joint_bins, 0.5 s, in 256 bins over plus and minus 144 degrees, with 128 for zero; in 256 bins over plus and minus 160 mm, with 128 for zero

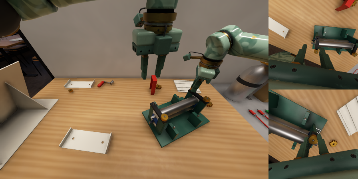R joints 124 52 -105 97 -113 109 -54, 536 -291 156, 1 0 -100, 89 -45 1, 23. L joints 137 2 -94 79 -94 116 -126, 448 -51 290, -1 0 -100, 27 -96 0, 37. Torso joints 228. Base. Head 1 42. Camera 199 0 448, 74 1 -67, 1 -100 0

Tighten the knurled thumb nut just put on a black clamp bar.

126 129 131 128 126 130 158 31 128 128 128 128 128 128 128 86 128 128 128 128 128 128
